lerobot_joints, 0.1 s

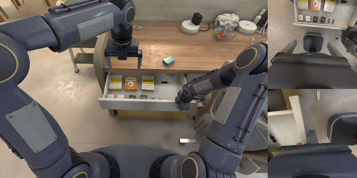R joints 11 49 -4 108 -47 21 -60, 443 -270 62, 7 0 -100, -100 0 -7, 0. L joints -30 26 1 84 -18 81 36, 442 54 415, 0 0 -100, 0 -100 0, 110. Torso joints 442. Camera 44 1 829, 57 2 -82, 3 -100 0
{"right_j1.pos": 11.4, "right_j2.pos": 48.6, "right_j3.pos": -4.2, "right_j4.pos": 107.9, "right_j5.pos": -47.3, "right_j6.pos": 20.8, "right_j7.pos": -60.3, "right_grip.pos": 0, "left_j1.pos": -30.3, "left_j2.pos": 26.4, "left_j3.pos": 0.9, "left_j4.pos": 83.6, "left_j5.pos": -17.7, "left_j6.pos": 81.1, "left_j7.pos": 35.6, "left_grip.pos": 100, "t1.pos": 442.2}

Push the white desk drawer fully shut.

{"right_j1.pos": 9.0, "right_j2.pos": 50.3, "right_j3.pos": -6.9, "right_j4.pos": 105.1, "right_j5.pos": -49.3, "right_j6.pos": 15.2, "right_j7.pos": -57.6, "right_grip.pos": 0, "left_j1.pos": -30.3, "left_j2.pos": 26.5, "left_j3.pos": 0.9, "left_j4.pos": 83.5, "left_j5.pos": -17.7, "left_j6.pos": 81.2, "left_j7.pos": 35.6, "left_grip.pos": 100, "t1.pos": 442.1}
